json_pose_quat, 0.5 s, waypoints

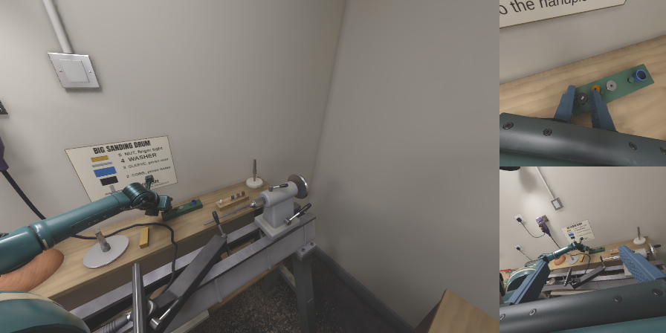R 313 -166 543, 38 90 -21, 89 -41 -18, 110. L 536 541 49, 59 22 -77, 33 -94 -2, 25. Base. Head 18 26. Camera 117 29 512, 86 28 -43, 31 -95 0
{"right": {"position": [0.313, -0.166, 0.543], "rotation": [0.397, -0.683, -0.369, -0.489], "gripper": 0.110}, "left": {"position": [0.536, 0.541, 0.049], "rotation": [0.065, -0.929, -0.154, -0.330], "gripper": 0.025}, "base": [0.000, 0.000, 0.000], "head": [0.317, 0.448]}

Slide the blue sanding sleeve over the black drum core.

{"right": {"rotation": [0.397, -0.683, -0.369, -0.490]}, "left": {"position": [0.544, 0.533, 0.074], "rotation": [0.063, -0.927, -0.154, -0.336], "gripper": 0.028}}
